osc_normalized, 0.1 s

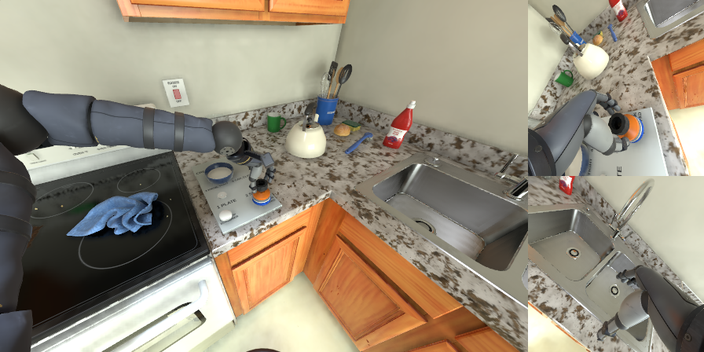R 252 -561 192, 0 0 -100, 71 -71 0, 96, tips 15 -12 123, 21 106 124, 4 106 125, -13 107 122, -28 104 102. L 556 43 75, 0 1 -100, -83 56 0, 53, tips 15 -12 124, 24 -80 125, 6 -81 125, -10 -40 66, -21 -39 59. Base. Head 4 39. Camera 135 6 447, 78 5 -63, 7 -100 0

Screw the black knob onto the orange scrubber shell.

[0.000, 0.000, 0.000, 0.000, 0.000, 0.000, -1.00, 0.000, 0.000, 0.000, 0.000, 0.000, 0.000, 0.000, 0.000, 0.000, 0.000, 0.000, 0.000, 0.000, 0.000, 0.000, 0.000, 0.000, 0.002, 0.003, -0.001, 0.254, -0.12, 0.000, 0.000, 0.000, 0.000, 0.000, 0.000, 0.000, 0.000, 0.000, 0.000, 0.000, 0.000, 0.000, 0.000, 0.000, 0.000, 0.000, 0.000, 0.000, 0.000]
